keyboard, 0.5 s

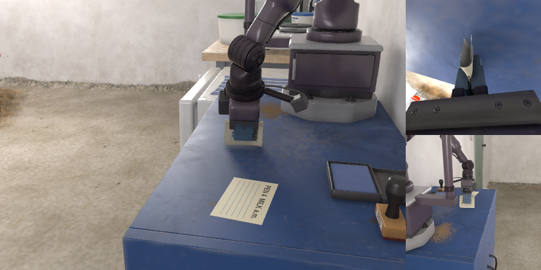R 79 288 758, 3 93 37, -10 37 -92, 2. Camera 1220, 0 36 93, 100 1 0

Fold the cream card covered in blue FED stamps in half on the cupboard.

> f4 s2 i13 l1 z11
